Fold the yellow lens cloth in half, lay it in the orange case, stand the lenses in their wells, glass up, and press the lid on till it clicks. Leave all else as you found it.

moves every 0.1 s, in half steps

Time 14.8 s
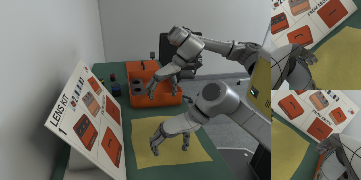C529 R527595402500600501401500489088t510500635i525603636m506605635r489603631e564551494 L526611347499600500600501501080t511495634i525400636m506399635r489399631e596573270

R479550417498494503500t500500499i500498500m500497500r500498500 L503520502
R484550431499494502500t499501500i500499500m500499500 L502510501
R487548449499494502500t499493499m500499500
R491546470m500499500
R496540486
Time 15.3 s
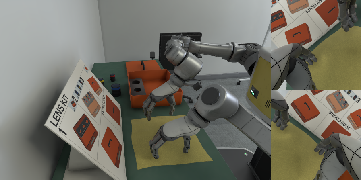C529 R523609387499600500401499484083t511502634i525601636m506601635r489602631e560558478 L526613347499600500600501501084t511499634i525399635m506399635r489399631e596575270

R500532497
R502522501
L503498502499498502500
hold
R502498504 L502498501500500500500
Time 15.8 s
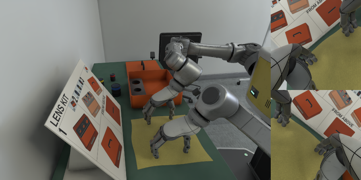C529 R522613387499600500401499484084t510501634i525601636m506601635r489602631e559561478 L526613347499600500600501502084t511499634i525399635m506399635r489399631e596575270

hold
hold
R502498501
hold
R503496502 L503496502
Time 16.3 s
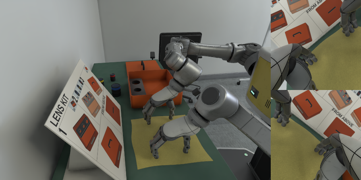C529 R522613387499600500401499484084t510501634i525601636m506601635r489602631e559561478 L526613347499600500600501502084t511499634i525399635m506399635r489399631e596575270

hold
L503496502
hold
hold
L500498503
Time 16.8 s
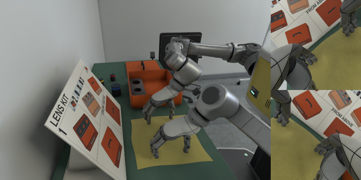C529 R522613387499600500401499485084t510501634i525601636m506601635r489602631e559561478 L526613347499600500600501502084t511499634i525399635m506399635r489399631e596575270

R500500503 L499500504
R498502503499500502500 L499504504
R498504503 L500506503
R500504503 L502504501
R503504502 L502504501
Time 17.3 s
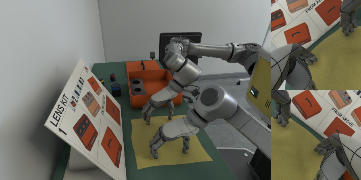C529 R522614387498600500401498485084t510501634i525601636m506601635r489602631e559561479 L525614347499600500600501502084t511499634i525399635m506399635r489399631e595576270

R503504502
R502504501
L503500502
L503502502
R503500502
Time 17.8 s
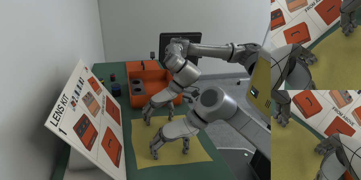C529 R522615387498600500401498485084t510501634i525601636m506601635r489602631e559562479 L526615348499600500600501502084t511499634i525399635m506399635r489399631e595577270

R503502502 L502500501
hold
hold
hold
R502500501 L502500501
